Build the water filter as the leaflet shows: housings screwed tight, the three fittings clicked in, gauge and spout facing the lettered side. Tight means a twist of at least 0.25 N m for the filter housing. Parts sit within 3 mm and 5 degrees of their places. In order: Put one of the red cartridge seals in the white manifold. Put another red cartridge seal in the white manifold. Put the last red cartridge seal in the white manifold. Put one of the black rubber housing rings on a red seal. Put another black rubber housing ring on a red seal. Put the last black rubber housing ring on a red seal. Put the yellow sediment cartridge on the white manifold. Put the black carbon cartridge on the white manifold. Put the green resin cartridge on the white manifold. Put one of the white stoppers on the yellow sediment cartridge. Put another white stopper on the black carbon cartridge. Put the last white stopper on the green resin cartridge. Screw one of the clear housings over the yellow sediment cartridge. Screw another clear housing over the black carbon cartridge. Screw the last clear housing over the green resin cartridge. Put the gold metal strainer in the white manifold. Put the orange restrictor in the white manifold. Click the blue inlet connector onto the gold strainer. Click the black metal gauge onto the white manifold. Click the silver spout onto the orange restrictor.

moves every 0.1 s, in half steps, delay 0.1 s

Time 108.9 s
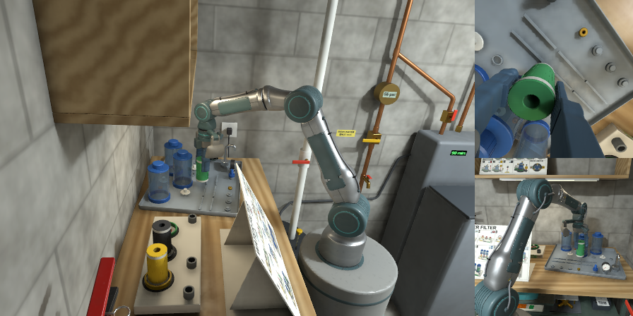C525 R473654541500600501546501411053e557565503

R478488376
R476488375
R474486376
R473486378497500501500
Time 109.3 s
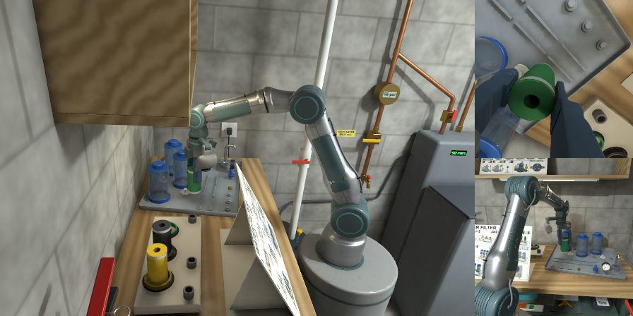C525 R467652514500600501546501411053e557563493

R471486377
R471488377
R470488379
R470488379
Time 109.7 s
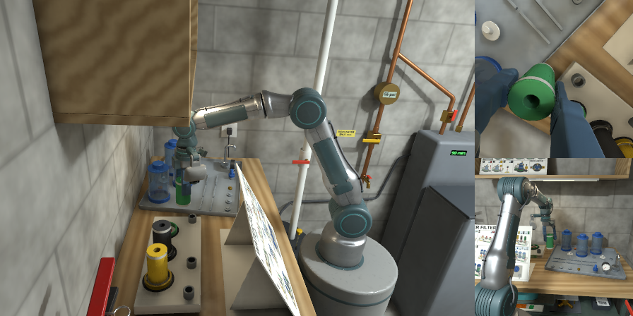C525 R461650487500600501546501411053e553564484

R471488382
R473488390
R479490413
R485492441
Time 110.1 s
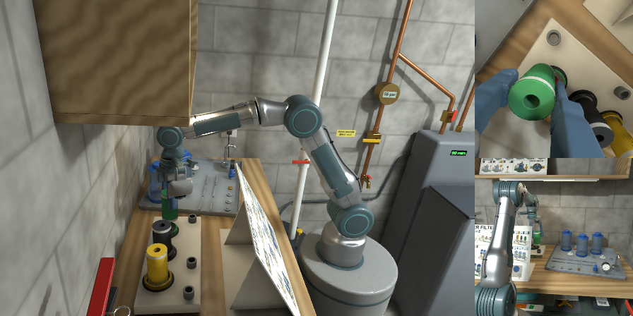C525 R455649463500600501546500411053e548568475

R492494471
hold
R504496502
hold
